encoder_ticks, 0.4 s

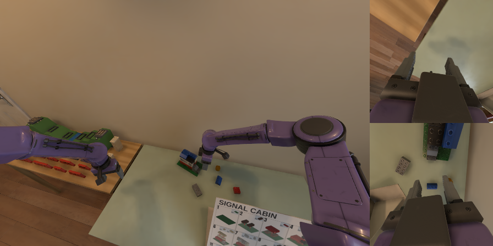R joints 110 32 45 99 -58 -65 5, 502 -169 135, 0 0 -100, 93 -38 0, 52. L joints 134 22 2 106 -24 -36 29, 475 325 142, 0 0 -100, 9 -100 0, 73. Torso joints 823. Base. Camera 134 -9 768, 75 -8 -65, -11 -99 0
3303,2413,2561,3172,1389,1314,2106,52,3574,2304,2065,3249,1769,1640,2376,73,823,0,0,2048

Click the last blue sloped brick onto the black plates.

3233,2511,2587,3218,1269,1308,1696,52,3574,2303,2065,3250,1769,1641,2376,73,824,0,0,2048
